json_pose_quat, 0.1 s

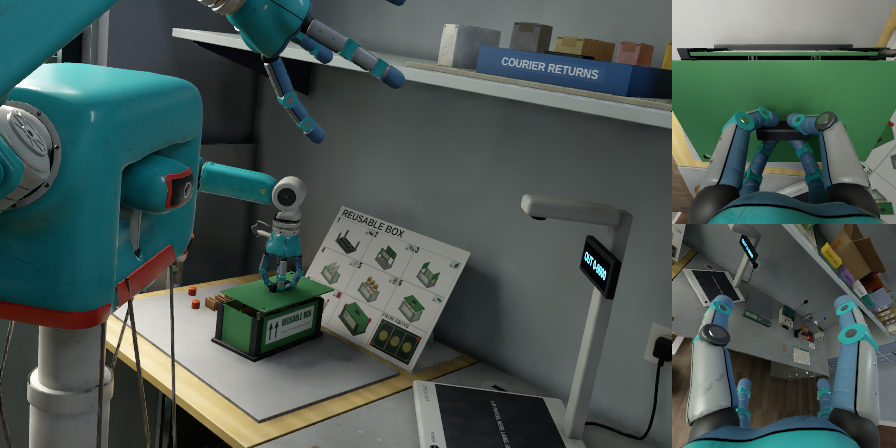R 409 -304 695, 75 51 -43, 54 -84 -4, 126, tips 0 -73 123, 72 0 123, 0 72 123, -72 0 123. L 209 576 145, 1 0 -100, -26 97 0, 17, tips 0 14 122, 16 0 122, 0 -16 122, -16 0 122. Base. Camera 486 -1010 730, -10 96 -26, 98 14 12
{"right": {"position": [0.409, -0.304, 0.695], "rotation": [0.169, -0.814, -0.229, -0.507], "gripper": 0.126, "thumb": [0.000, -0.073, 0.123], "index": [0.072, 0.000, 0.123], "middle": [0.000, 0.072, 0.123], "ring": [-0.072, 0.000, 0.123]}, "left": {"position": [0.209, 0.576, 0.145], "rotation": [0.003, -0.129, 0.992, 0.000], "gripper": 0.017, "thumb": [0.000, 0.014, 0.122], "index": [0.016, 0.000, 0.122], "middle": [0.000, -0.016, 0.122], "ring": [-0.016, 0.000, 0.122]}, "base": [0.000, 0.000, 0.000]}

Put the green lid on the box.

{"left": {"position": [0.206, 0.577, 0.144], "gripper": 0.002, "thumb": [0.000, -0.015, 0.099], "index": [-0.023, 0.000, 0.086], "middle": [0.000, 0.024, 0.085], "ring": [0.024, 0.000, 0.085]}}
